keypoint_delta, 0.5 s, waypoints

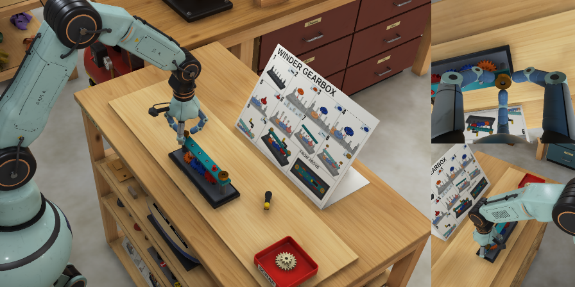R -70 1126 1209, -1 100 0, 14 0 99, 34, tips 0 -25 133, 22 12 133, -22 12 132. Base. Camera 1222, 1 69 72, 100 -2 0

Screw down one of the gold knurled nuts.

R501500499542500528457500473t500505500i495497500m504498500 B500500500
